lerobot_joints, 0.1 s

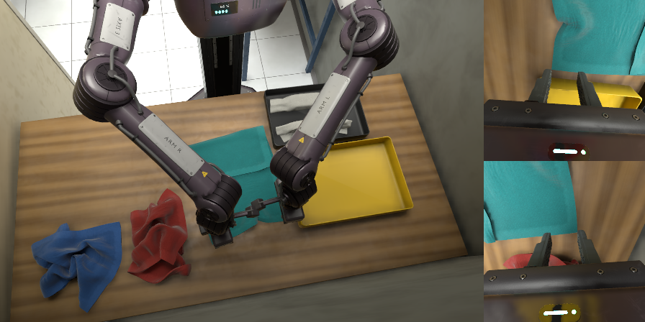R joints 97 18 -123 65 -64 19 45, 597 -165 101, 0 0 -100, 100 7 0, 38. L joints 98 -2 -127 57 -61 25 61, 584 23 103, 0 0 -100, -100 5 0, 38. Torso joints 769. Base. Camera 723 -164 1012, -31 11 -94, 25 97 3
{"right_j1.pos": 97.1, "right_j2.pos": 18.5, "right_j3.pos": -123.0, "right_j4.pos": 64.9, "right_j5.pos": -63.8, "right_j6.pos": 18.5, "right_j7.pos": 44.9, "right_grip.pos": 35, "left_j1.pos": 97.6, "left_j2.pos": -2.0, "left_j3.pos": -127.0, "left_j4.pos": 57.5, "left_j5.pos": -60.8, "left_j6.pos": 25.4, "left_j7.pos": 60.7, "left_grip.pos": 34, "t1.pos": 769.5, "forward.pos": 0.0, "left.pos": 0.0, "turn_left.pos": 0.0}

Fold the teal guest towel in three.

{"right_j1.pos": 97.4, "right_j2.pos": 18.6, "right_j3.pos": -122.7, "right_j4.pos": 65.0, "right_j5.pos": -64.3, "right_j6.pos": 18.6, "right_j7.pos": 44.8, "right_grip.pos": 35, "left_j1.pos": 97.9, "left_j2.pos": -1.7, "left_j3.pos": -126.4, "left_j4.pos": 57.9, "left_j5.pos": -61.5, "left_j6.pos": 25.1, "left_j7.pos": 60.4, "left_grip.pos": 34, "t1.pos": 741.7, "forward.pos": -0.1, "left.pos": -0.1, "turn_left.pos": 0.0}
